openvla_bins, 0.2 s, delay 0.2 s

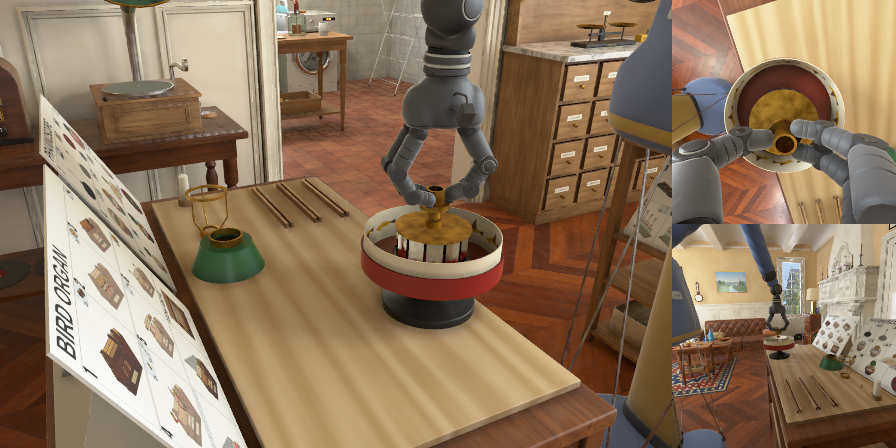R 143 -34 807, 0 91 42, -99 5 -12, 19, tips 0 -23 159, 15 16 161, -15 19 161. Camera 493, 0 -91 -42

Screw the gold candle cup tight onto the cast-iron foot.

129 128 128 128 154 140 3 128 129 128 128 128 128 128 127 128
